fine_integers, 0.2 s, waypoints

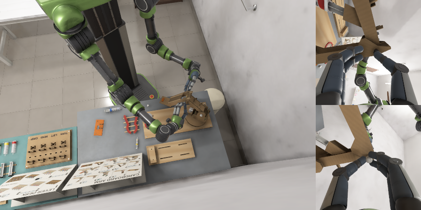R 626 47 1067, -48 88 0, -62 -34 71, 4, tips 0 -12 145, 12 8 146, -12 9 146. L 566 151 1048, 48 -88 0, 23 12 97, 24, tips 0 21 145, 12 -20 146, -12 -20 146. Base. Camera 846 -325 2096, -29 23 -93, 64 77 -1
62649,4654,106731,-12489,16752,20687,387,0,-1243,14497,1152,833,14570,-1152,874,14593,56570,15110,104779,14607,5882,1855,2433,0,2149,14532,1151,-1994,14630,-1152,-1994,14625,0,0,0

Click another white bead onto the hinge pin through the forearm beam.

62568,4884,106746,-12492,16753,20685,0,0,-510,14234,1151,127,14285,-1151,224,14325,56585,15129,104790,14610,5887,1854,2412,0,2121,14450,1152,-2006,14625,-1152,-2006,14620,-2,26,3
